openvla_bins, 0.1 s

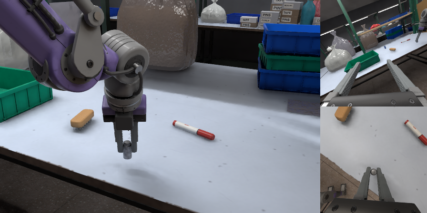R -71 87 689, -3 71 70, 100 -1 5, 18. L -717 -45 561, 61 -20 76, 73 50 -46, 80. Camera 389, 1 -93 -36

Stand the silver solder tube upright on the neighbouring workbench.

129 124 140 128 128 128 43 128 128 128 128 128 128 255
